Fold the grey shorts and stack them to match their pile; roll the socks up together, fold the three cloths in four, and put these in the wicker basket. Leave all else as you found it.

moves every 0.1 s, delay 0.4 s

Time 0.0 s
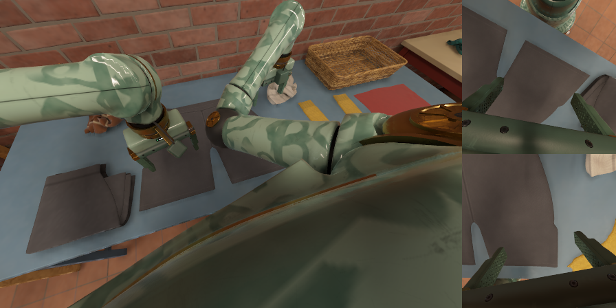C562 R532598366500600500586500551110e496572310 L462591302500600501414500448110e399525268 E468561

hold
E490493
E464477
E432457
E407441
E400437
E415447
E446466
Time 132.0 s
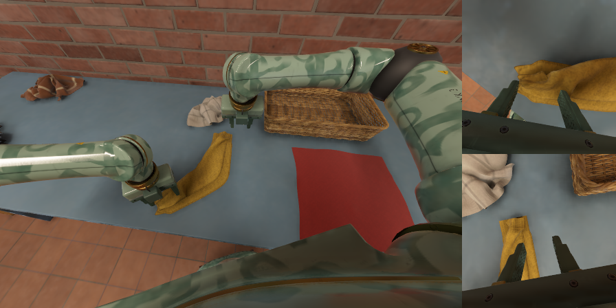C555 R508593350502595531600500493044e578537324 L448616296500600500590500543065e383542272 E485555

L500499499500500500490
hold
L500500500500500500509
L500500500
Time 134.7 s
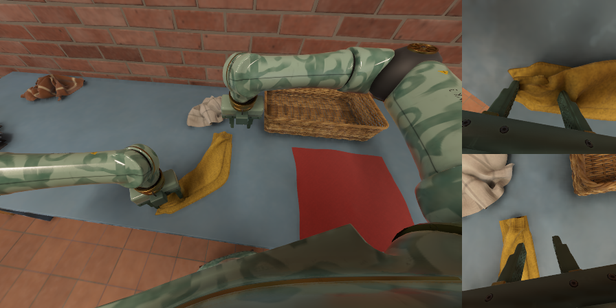C555 R508593350502595531600500493044e578537324 L449622296500600500590500543064e384546272 E485555

L500501499500500500491
hold
hold
L499501499499500501503
L499501499499500501493
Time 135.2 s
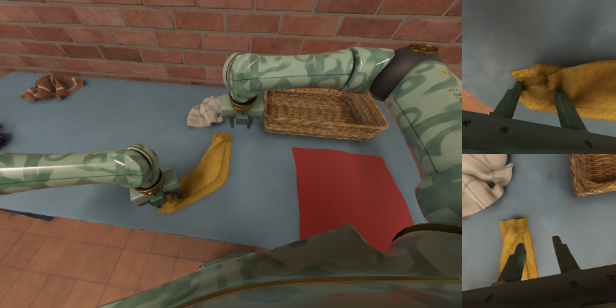C555 R508593350502595531600500493044e578537324 L449623296500600500590500543054e384546272 E485555

L500501499500500500490
hold
hold
L500501499500500500491
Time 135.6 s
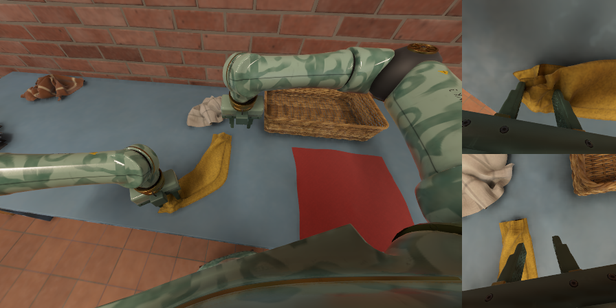C555 R508593350502595531600500493044e578537324 L449623296500600500590500543048e384546272 E485555

hold
L500501499499500501503
L500501499499500501492
L500501500500500500490
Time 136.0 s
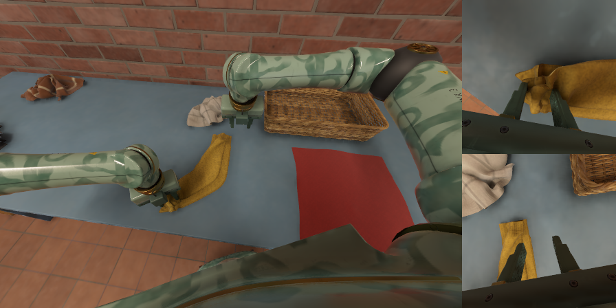C555 R508593350502595531600500493044e578537324 L449623296500600500590500543038e384546272 E485555

hold
L499501499500500500503
L499501499500500500493
L500501500500500500490
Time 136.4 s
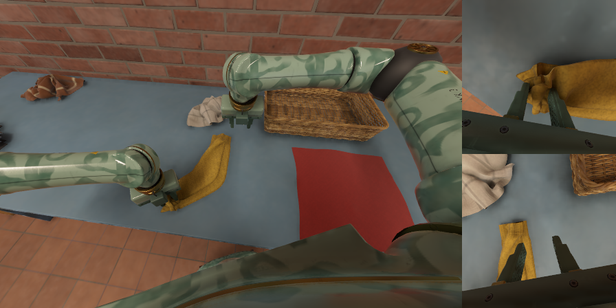C555 R508593350502595531600500493044e578537324 L449623295500600500590500543022e384546272 E485555

hold
hold
L500501499500500500493
L500501499500500500493
